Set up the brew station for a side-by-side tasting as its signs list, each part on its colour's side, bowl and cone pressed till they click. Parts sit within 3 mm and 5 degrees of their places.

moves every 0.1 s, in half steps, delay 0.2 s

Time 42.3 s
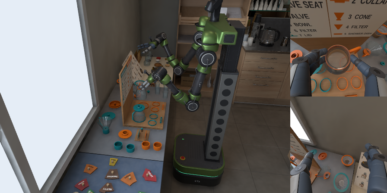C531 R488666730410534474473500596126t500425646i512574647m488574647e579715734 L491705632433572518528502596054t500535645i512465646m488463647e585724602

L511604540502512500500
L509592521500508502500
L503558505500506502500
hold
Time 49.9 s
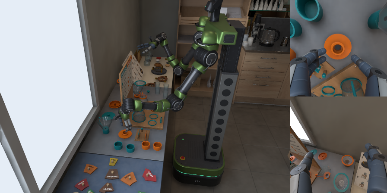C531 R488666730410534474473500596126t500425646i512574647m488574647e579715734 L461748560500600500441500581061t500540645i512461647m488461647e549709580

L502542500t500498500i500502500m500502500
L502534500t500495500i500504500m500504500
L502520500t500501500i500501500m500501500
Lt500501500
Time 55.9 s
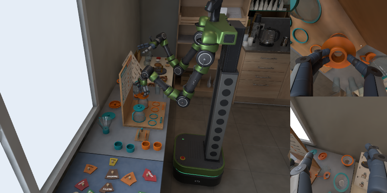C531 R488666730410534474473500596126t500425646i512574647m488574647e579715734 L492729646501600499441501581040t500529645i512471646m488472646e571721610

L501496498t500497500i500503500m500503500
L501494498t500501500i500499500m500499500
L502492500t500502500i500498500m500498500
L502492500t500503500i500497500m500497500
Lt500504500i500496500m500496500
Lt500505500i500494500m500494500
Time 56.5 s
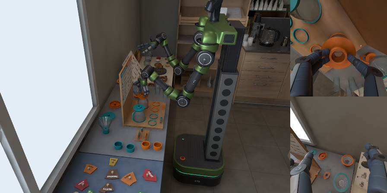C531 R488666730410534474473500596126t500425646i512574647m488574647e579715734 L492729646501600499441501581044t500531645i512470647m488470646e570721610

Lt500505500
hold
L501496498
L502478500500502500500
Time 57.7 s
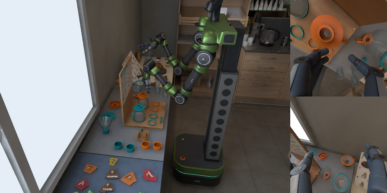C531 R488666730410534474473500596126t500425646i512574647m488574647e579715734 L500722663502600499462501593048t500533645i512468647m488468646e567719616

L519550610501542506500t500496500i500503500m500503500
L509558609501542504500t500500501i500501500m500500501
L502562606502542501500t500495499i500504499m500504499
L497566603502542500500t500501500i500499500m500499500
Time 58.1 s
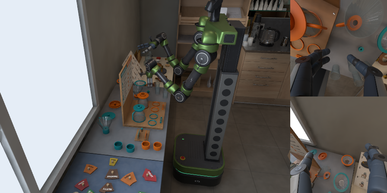C531 R488666730410534474473500596126t500425646i512574647m488574647e579715734 L505730683498600498487501599041t500529645i512471647m488471646e569718622

L494568598503542497500i500499500m500499500
L493562586503536495500m500499501
L493550569503530495500
L495530542501518498500
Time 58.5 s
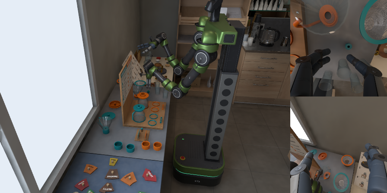C531 R488666731410534474473500596126t500425646i512574647m488574647e579715734 L504742702499600499513501599041t500529645i512471646m488471646e565715630

hold
L500502502
hold
hold
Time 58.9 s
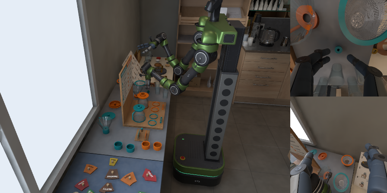C531 R488666731410534474473500596126t500425646i512574647m488574647e579715734 L504748710500600499524501597041t500530645i512471646m488471647e561711635

L502522500499500502500t500496500i500504500m500504499
L502546501495500503500t500498500i500502500m500503499
L504560501t500494499i500504499m500506499
L502554500t500499500i500501500m500501500
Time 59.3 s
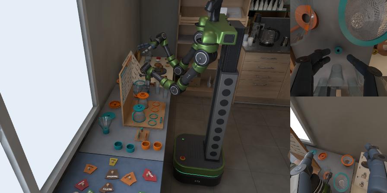C531 R488666730410534474473500596126t500425646i512574647m488574647e579715734 L504750710500600499524501597038t500528645i512473646m488473647e562711635

L501534498t500496500i500503500m500503500
L501516498t500500501i500501501m500500501
Lt500497500i500502500m500502500
Lt500497500i500503500m500503500
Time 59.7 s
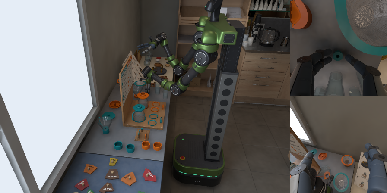C531 R488666731410534474473500596126t500425646i512574647m488574647e579715734 L504759710499600497524503597032t500525645i512475646m488476646e563712635

Lt500495500i500505500m500505500
Lt500496500m500505500
Lt500496500i500505500m500505500
Lt500496500i500505500m500505500
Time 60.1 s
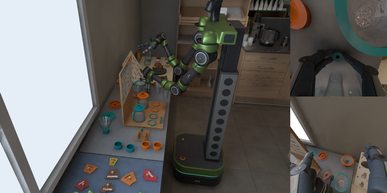C531 R488666731410534474473500596126t500425646i512574647m488574647e579715734 L504759710499600497524503597025t500521645i512478646m488479647e563712635

Lt500496500i500505500m500505500
Lt500499500i500501500m500501500
L501498498t500496499i500502499m500503499
Lt500493497i500505498m500505498
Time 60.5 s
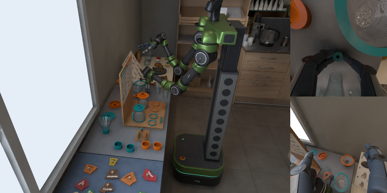C531 R488666730410534474473500596126t500425646i512574647m488574647e579715734 L504759710499600497524503597019t500519646i512482647m488483647e563712635

Lt500490496i500507497m500508497
hold
Lt500491497i500508497m500508497
Li500508498
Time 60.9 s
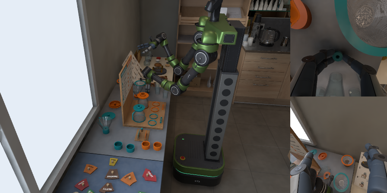C531 R488666731410534474473500596126t500425646i512574647m488574647e579715734 L504759710499600497524503597017t500517645i512483646m488483647e563712635

hold
hold
L504476489500492500500
L509452475500486500500
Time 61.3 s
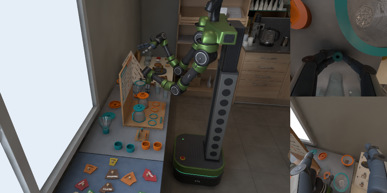C531 R488666731410534474473500596126t500425646i512574647m488574647e579715734 L504759710499600497524503597016t500517645i512483646m488484646e563712635

L516432447500478500500
L523426421500474500500
L527428402500472500500
L529432393500472500500
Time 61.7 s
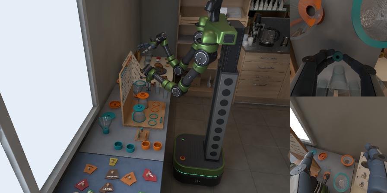C531 R488666731410534474473500596126t500425646i512574647m488574647e579715734 L505751704499600497514503599016t500517645i512483646m488484646e565714632

L526436389498472500500
L523440386498470499500
L521442384498468499500
L518446381500466498500
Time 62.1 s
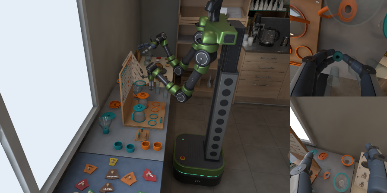C531 R488666730410534474473500596126t500425646i512574647m488574647e579715734 L509740688499600498499502600016t500517645i512483646m488484646e572719622

L511450380500464498500
L507454377498462499500
L498458377498460500500
L490462377498458500500
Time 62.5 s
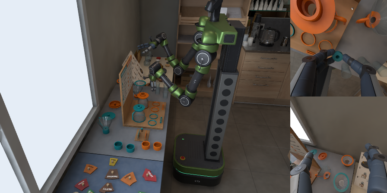C531 R488666730410534474473500596126t500425646i512574647m488574647e579715734 L512729664500600498475502597016t500517645i512483646m488484646e577722614

L480468379498456500500
L471472382498456499500
L459476384498456499500
L449480385498456500500
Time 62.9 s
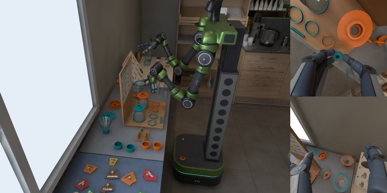C531 R488666730410534474473500596126t500425646i512574647m488574647e579715734 L510722642501600498451502587016t500517645i512483646m488484646e580723608

L439484387498460500500
L434488390498462500500
L428492393500468500500
L427496398498472500500
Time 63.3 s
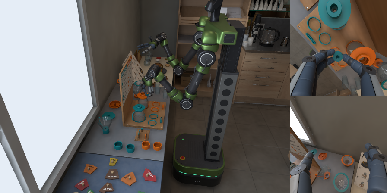C531 R488666730410534474473500596126t500425646i512574647m488574647e579715734 L500719622502600498430503571016t500517645i512483646m488484646e575722604

L437508414498476500500
L452516433499482502500
L473516461
L490508484499496502500
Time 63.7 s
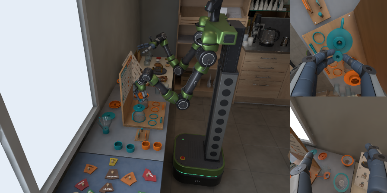C531 R488666730410534474473500596126t500425646i512574647m488574647e579715734 L487719605503600498418503558016t500517645i512483646m488484646e566720600

L499500496
hold
hold
hold
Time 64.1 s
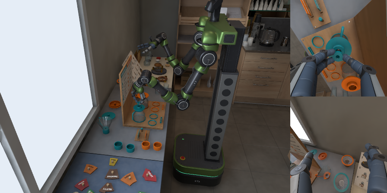C531 R488666730410534474473500596126t500425646i512574647m488574647e579715734 L485721602502600498417503555016t500517645i512483646m488484646e565719598

hold
L502506501502500500500
L502514501
L502518501
L502520500
L502520500
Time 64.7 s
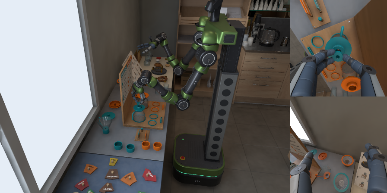C531 R488666730410534474473500596126t500425646i512574647m488574647e579715734 L485722602502600498417503555016t500517645i512483646m488484646e565719598

L502518500
L502512500
hold
hold
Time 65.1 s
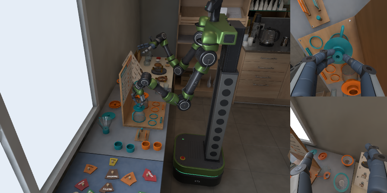C531 R488666730410534474473500596126t500425646i512574647m488574647e579715734 L485726602502600499417503555016t500517645i512483646m488484646e568720599

L502496500t500494498i500506498m500505498
L502494500t500498499i500502499m500502499
Lt500501500i500499500m500499500
Lt500502500i500498500m500498500
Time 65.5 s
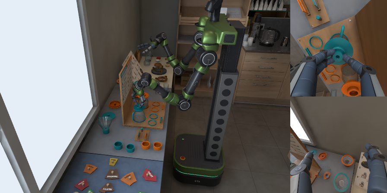C531 R488666730410534474473500596126t500425646i512574647m488574647e579715734 L485726602502600498417503555017t500517645i512483646m488484646e568720599

Lt500503500i500497500m500497500
Lt500504500i500496500m500496500
Lt500507500i500494500m500493500
hold
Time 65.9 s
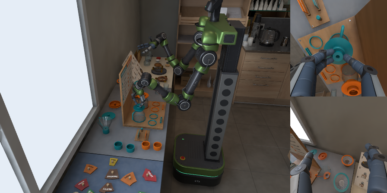C531 R488666730410534474473500596126t500425646i512574647m488574647e579715734 L485726602502600499417503555021t500520645i512481647m488482646e568720599

hold
hold
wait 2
L502480500500498500500
L503464493500494500500
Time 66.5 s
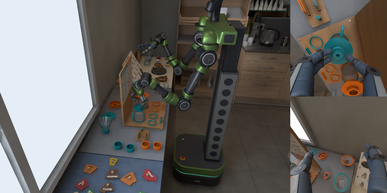C531 R488666730410534474473500596126t500425646i512574647m488574647e579715734 L485726602502600499417503555034t500526645i512475647m488475646e568720599

L507462470500484500500
L513478440502474501500t500501500
L518504416502470501500t500497500i500503500m500502500
L519530403502468501500t500498500i500501500m500501500
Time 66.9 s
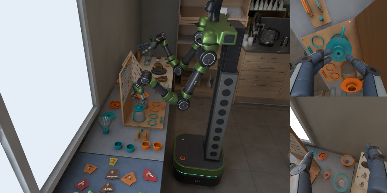C531 R488666730410534474473500596126t500425646i512574647m488574647e579715734 L485721600502600499415503552034t500527645i512475647m488475646e565719598

L517554406500468500500t500497499i500503499m500503499
L515570414500466502500t500500501i500499500m500501500
L512582427500464502500i500499500
L512586436499464502500t500501501m500499501
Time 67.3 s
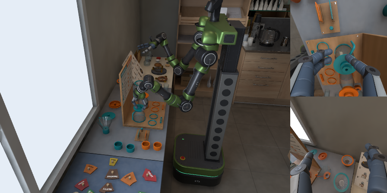C531 R488666730410534474473500596126t500425646i512574647m488574647e579715734 L488725584502600501406502534031t500525645i512477646m488476646e570721594

L512578444497468503500
L512560452497474503500
L509536469
hold
